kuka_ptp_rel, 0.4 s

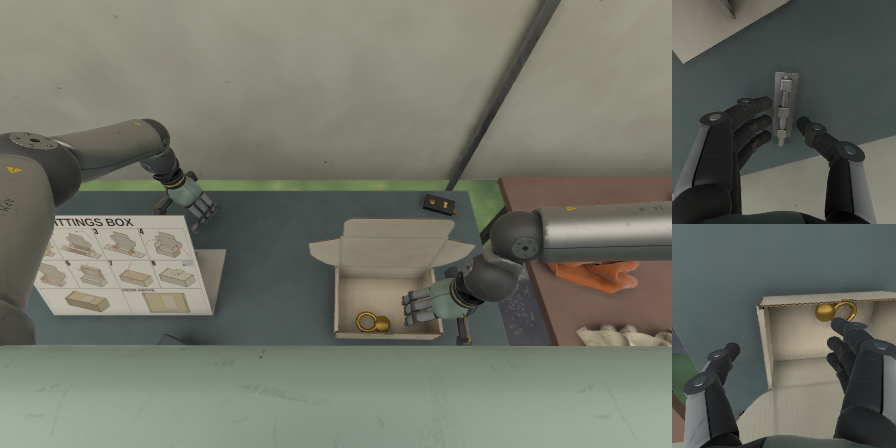R joints 75 58 -117 133 -58 -31 65, 285 -221 931, 0 9 -100, -3 100 9, 103, tips 0 -62 145, 23 61 147, 0 59 147, -23 60 147. L joints 74 31 -124 41 -50 22 -6, 604 417 844, -2 -3 -100, 47 88 -3, 28, tips 0 24 145, 23 -22 147, 0 -22 147, -23 -22 146. Torso joints 903. Base. Head 0 60. Camera 123 0 1612, 50 0 -87, 0 -100 0

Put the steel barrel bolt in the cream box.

R: PTP_REL {A1 4.83, A2 17.56, A3 -3.06, A4 -4.42, A5 2.67, A6 7.59, A7 -33.23}
R: GRIP(83.4)
R: SET_thumb({thumb_x 0.0, thumb_y 6.6, thumb_z -0.6})
R: SET_index({index_x 0.0, index_y -10.3, index_z 0.0})
R: SET_middle({middle_x 0.0, middle_y -6.9, middle_z 0.0})
R: SET_ring({ring_x 0.0, ring_y -10.4, ring_z 0.0})
L: PTP_REL {A1 -4.36, A2 -4.84, A3 -2.24, A4 -9.56, A5 2.60, A6 4.72, A7 -0.39}
L: GRIP(23.0)
L: SET_thumb({thumb_x 0.0, thumb_y -3.9, thumb_z -0.3})
L: SET_index({index_x 0.0, index_y 3.0, index_z 0.6})
L: SET_middle({middle_x 0.0, middle_y 3.0, middle_z 0.6})
L: SET_ring({ring_x 0.0, ring_y 3.4, ring_z -0.1})
